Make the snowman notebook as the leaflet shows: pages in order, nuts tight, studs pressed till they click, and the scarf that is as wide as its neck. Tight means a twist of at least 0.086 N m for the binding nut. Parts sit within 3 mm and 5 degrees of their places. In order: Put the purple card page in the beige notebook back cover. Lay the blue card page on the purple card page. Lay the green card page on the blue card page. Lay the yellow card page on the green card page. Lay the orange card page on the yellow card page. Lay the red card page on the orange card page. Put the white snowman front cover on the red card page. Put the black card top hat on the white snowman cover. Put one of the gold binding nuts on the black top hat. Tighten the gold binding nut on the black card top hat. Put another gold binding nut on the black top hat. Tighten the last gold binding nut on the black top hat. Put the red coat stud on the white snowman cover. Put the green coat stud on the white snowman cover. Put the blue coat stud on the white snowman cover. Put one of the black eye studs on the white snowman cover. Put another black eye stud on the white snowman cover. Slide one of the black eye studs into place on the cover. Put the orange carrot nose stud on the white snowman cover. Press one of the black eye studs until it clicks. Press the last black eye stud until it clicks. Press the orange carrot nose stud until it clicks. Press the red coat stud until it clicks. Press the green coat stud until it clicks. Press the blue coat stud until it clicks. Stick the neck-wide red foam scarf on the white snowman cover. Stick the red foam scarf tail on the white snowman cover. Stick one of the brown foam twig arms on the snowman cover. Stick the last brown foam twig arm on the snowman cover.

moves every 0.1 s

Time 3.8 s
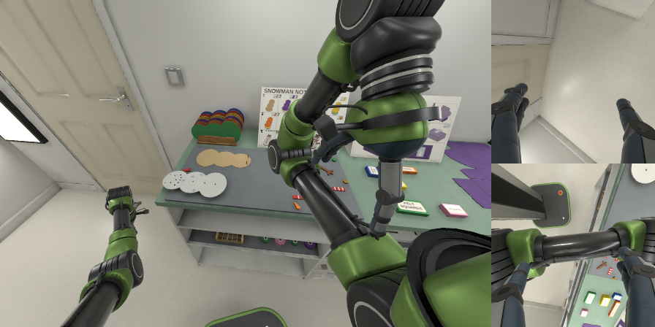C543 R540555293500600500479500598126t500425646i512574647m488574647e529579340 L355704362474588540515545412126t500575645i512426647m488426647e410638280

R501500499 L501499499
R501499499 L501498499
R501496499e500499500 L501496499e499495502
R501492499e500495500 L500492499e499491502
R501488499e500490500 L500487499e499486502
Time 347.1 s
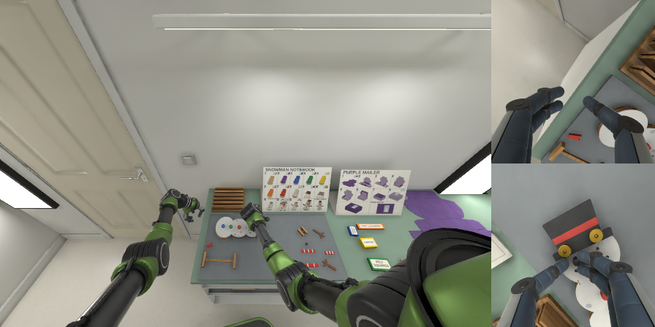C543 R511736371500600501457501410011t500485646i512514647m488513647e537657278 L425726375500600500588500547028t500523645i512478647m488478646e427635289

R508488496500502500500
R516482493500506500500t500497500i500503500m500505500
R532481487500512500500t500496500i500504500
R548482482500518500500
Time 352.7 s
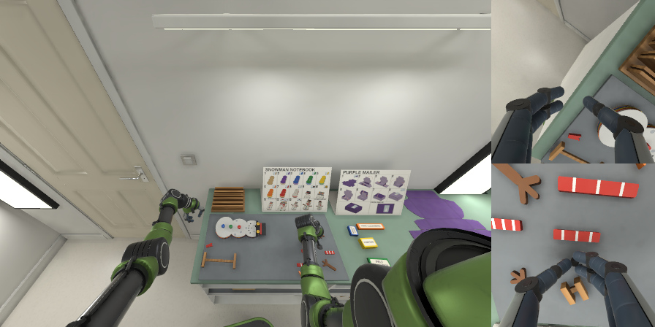C543 R584737345500600500402500482003t500489646i512509647m488509647e551662259 L425726375500600500588500547028t500523645i512478647m488478646e427635289

R474479504500494500500
R459475508500490500500
R444478511500487500500
R434484514500484501500
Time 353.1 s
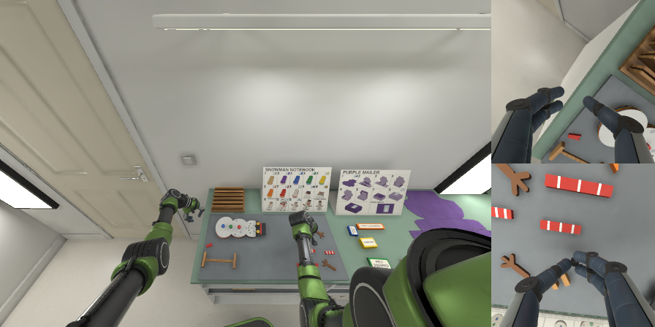C543 R574730348501600500403501474003t500489646i512509647m488509647e550662257 L425726375500600500588500547028t500523645i512478647m488478646e427635289

R427491515500483501500
R424495516500482501500
R422498516500482501500
R422499516500481501500
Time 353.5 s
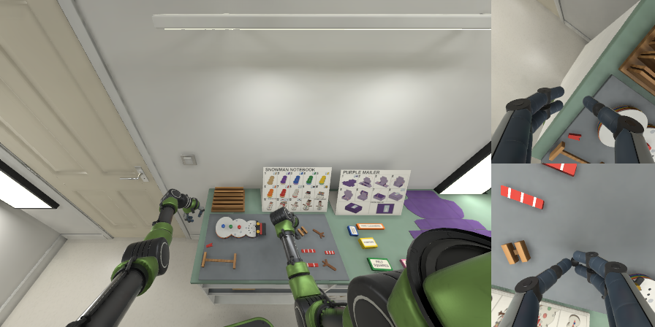C543 R551728353501600500410501456003t500489646i512509647m488509647e548662260 L425726375500600500588500547028t500523645i512478647m488478646e427635289

R421500516500481501500
R422501515500481501500
R425505515500482501500
R431508514500484501500
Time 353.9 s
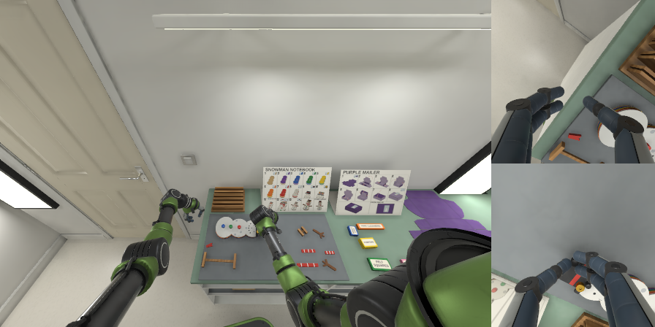C543 R527729358501600500421501439003t500489646i512509647m488509647e543660267 L425726375500600500588500547028t500523645i512478647m488478646e427635289

R445510511500487501500
R461510508501491501500
R478507503
hold
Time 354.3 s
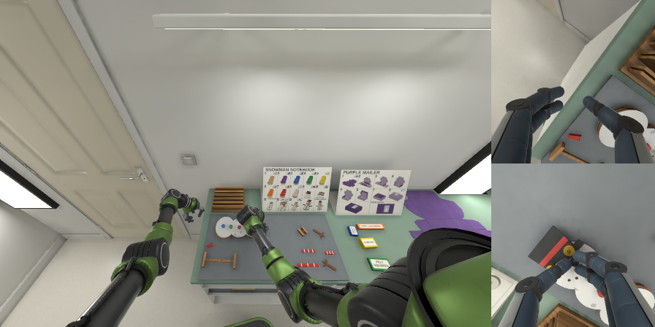C543 R512732361501600500428500430003t500489646i512509647m488509647e538658273 L425726375500600500588500547028t500523645i512478647m488478646e428635289

R497501499500499501500
hold
hold
hold
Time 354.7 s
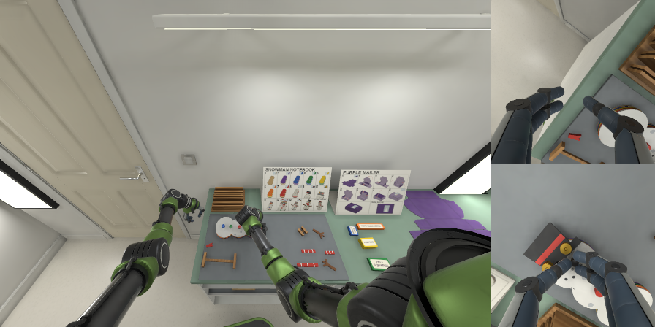C543 R511733361500600500429500430003t500489646i512509647m488509647e537658273 L425726375500600500588500547028t500523645i512478647m488478646e427635289

hold
R500501500
R500503499
R500505499
R500506499
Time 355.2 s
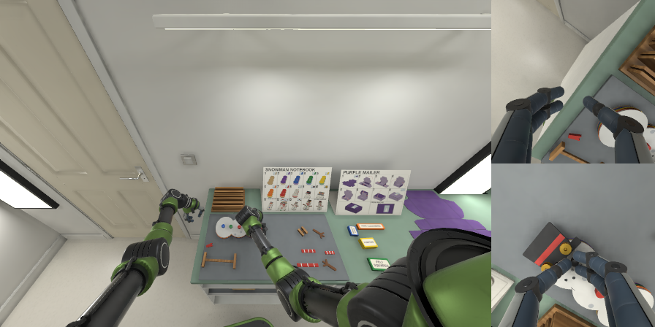C543 R511733361500600500429500430003t500489646i512509647m488509647e537658273 L425726375500600500588500547028t500523645i512478647m488478646e427635289

R500506500
R500505500
R501504499501500499500t500502499
Rt500500499i500500499m500500499
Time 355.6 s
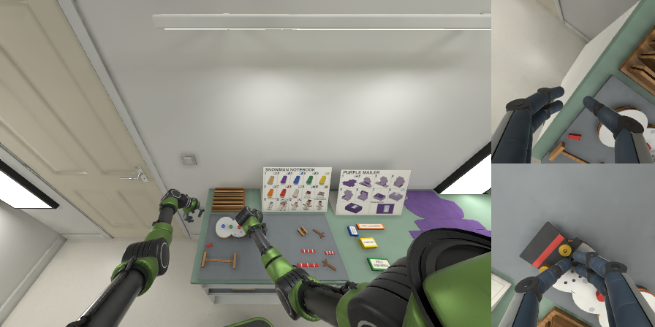C543 R511735362500600500429500430003t500489646i512509647m488509647e537658274 L425726375500600500588500547028t500523645i512478647m488478646e427635289

Rt500498500i500503500m500503500
R500500499500500500500t500496500i500505500m500505500
Ri500505500
Rt500496500i500504500
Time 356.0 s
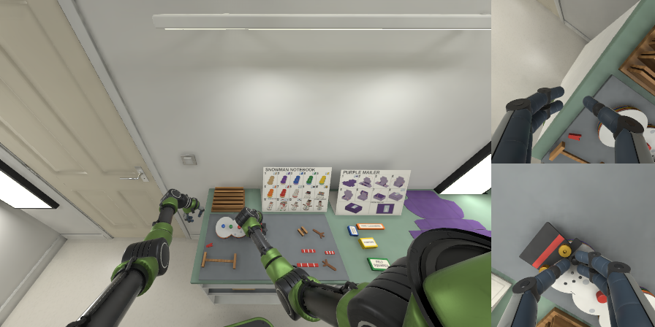C543 R511736361500600500429501430009t500487645i512512647m488513647e537658274 L425726375500600500588500547028t500523645i512478647m488478646e427635289

Ri500502500
hold
R501499499
Rt500498501
Rt500499501
hold
Rt500501500
R501498499
R501490499
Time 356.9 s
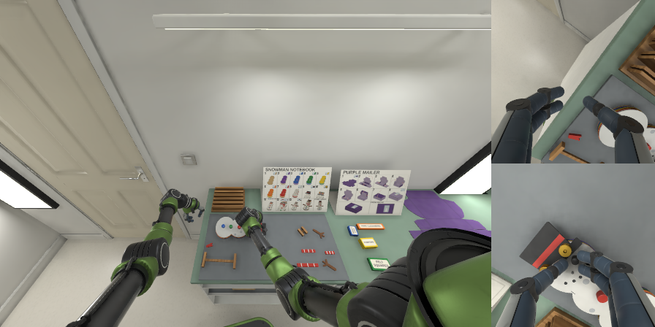C543 R511736361500600500429501430013t500484646i512514647m488514647e537658274 L425726375500600500588500547028t500523645i512478647m488478646e427635289

R500482499
R500482499
hold
hold
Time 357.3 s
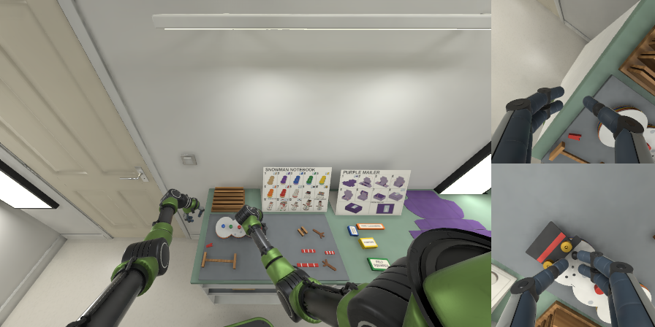C543 R511731361500600500429501430013t500485646i512514647m488514647e537658273 L425726375500600500588500547028t500523645i512478647m488478646e427635289

hold
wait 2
Rt500492503i500508503m500508503
Rt500473505i500527505m500528505
Rt500457503i500542503m500546503
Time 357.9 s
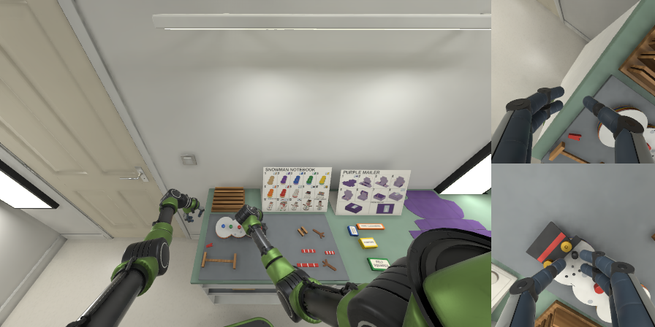C543 R511731361500600500429501430030t500476649i512523650m488523650e537658273 L425726375500600500588500547028t500523645i512478647m488478646e427635289

Rt500450497i500548498m500547498
Rt500464495i500537495m500536494
Rt500480495
hold
